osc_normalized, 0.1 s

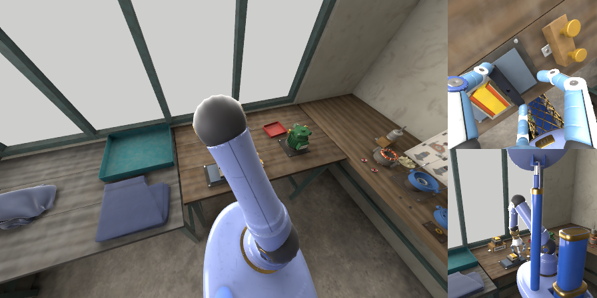R 443 23 77, 5 -23 -97, -79 -60 10, 89, tips 0 -63 146, 31 18 145, -50 31 146. Base. Camera 15 143 755, 61 -7 -79, -11 -99 0

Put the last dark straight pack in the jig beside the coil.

[0.000, 0.000, 0.000, 0.000, 0.000, 0.000, -0.05, 0.000, 0.000, 0.000, 0.000, 0.000, 0.000, 0.000, 0.000, 0.000, 0.000, 0.000, 0.000]
